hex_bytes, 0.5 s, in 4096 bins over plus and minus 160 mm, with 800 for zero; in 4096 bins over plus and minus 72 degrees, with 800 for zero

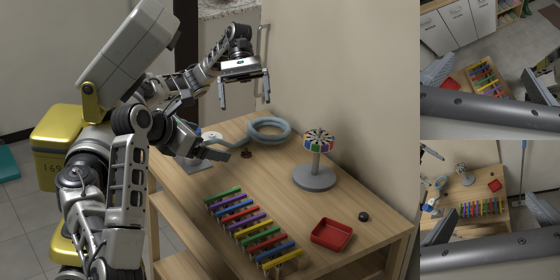R 0 690 1030, 67 55 50, 57 5 -82, 110. L 100 796 1381, 6 59 -81, -96 24 10, 110. Base. Camera 1236, 0 55 83, 100 -1 0

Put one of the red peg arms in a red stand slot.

7FF7FF7F280080080000080F7FA808800800800000944812885
